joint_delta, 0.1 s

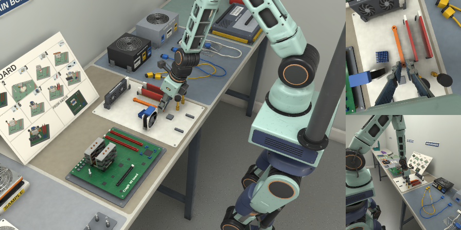R joints -3 36 6 130 45 -9 142, 478 49 25, 34 -1 -94, -2 -100 0, 15. Torso joints 425. Base. Camera -66 1013 1008, 34 -65 -68, -88 -47 2

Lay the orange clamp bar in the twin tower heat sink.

R473476472505515524489491 B500500500
